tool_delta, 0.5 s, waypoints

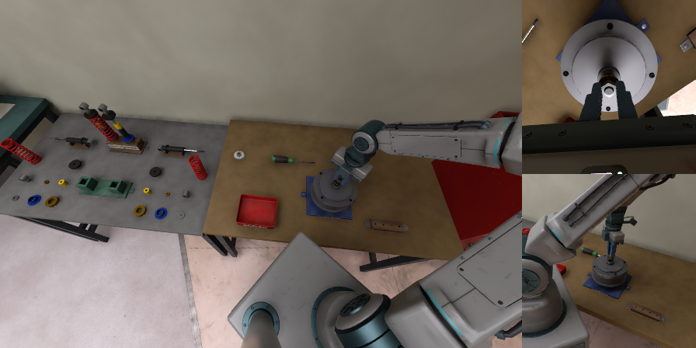R 281 631 345, -1 100 0, 71 0 -71, 18. Base. Head 44 60. Camera 791, 0 87 50, 100 0 0

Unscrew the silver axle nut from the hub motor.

R501499499501500369482 B500500500
